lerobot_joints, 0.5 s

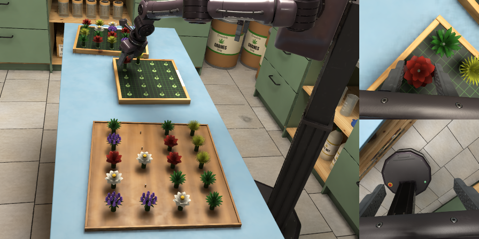R joints 148 27 -146 143 -40 16 -172, 308 -156 205, 0 0 -100, 0 -100 0, 110. L joints 83 23 -110 58 -45 -4 115, 697 153 64, 41 -10 -91, -24 -97 0, 45. Torso joints 848. Base. Camera -7 1368 780, 27 -77 -57, -90 -42 14
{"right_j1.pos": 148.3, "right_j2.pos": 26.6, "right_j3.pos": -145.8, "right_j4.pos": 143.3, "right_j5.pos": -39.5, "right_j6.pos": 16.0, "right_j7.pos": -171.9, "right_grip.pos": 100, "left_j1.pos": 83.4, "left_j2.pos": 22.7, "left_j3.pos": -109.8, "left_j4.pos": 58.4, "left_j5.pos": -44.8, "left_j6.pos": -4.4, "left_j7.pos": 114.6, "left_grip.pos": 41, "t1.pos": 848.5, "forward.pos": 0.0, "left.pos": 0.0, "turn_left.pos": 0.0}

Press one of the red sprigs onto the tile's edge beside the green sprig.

{"right_j1.pos": 147.7, "right_j2.pos": 26.3, "right_j3.pos": -146.1, "right_j4.pos": 142.1, "right_j5.pos": -39.4, "right_j6.pos": 16.5, "right_j7.pos": -172.7, "right_grip.pos": 100, "left_j1.pos": 79.7, "left_j2.pos": 19.7, "left_j3.pos": -110.2, "left_j4.pos": 52.2, "left_j5.pos": -42.2, "left_j6.pos": -3.4, "left_j7.pos": 112.6, "left_grip.pos": 29, "t1.pos": 848.0, "forward.pos": 0.0, "left.pos": 0.0, "turn_left.pos": 0.0}
